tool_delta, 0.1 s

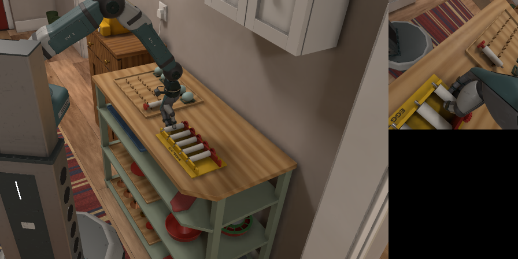R -37 942 1316, 32 80 -51, -43 60 67, 16, tips 15 30 124, 22 61 125, 4 61 125. Base. Camera 976, 3 59 81, 100 -6 0

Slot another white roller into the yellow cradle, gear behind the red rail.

R500502503500500500485t501518494i499488496m500493497 B500500500
